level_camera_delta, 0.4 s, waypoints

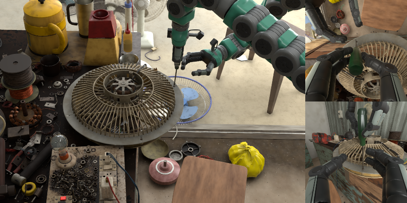R 166 1027 1309, -77 -1 -64, -64 -4 77, 40, tips 0 -29 145, 12 28 146, -12 27 147. L 115 975 1290, -1 100 4, -10 4 -99, 12, tips 0 17 145, 12 -15 146, -12 -10 146. Camera 1163, 2 67 74, 100 -3 0

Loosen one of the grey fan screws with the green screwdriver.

R501500499499500500501t500500500i500500500m500500500 L500503500500501501488t500475487i500522490m500519491
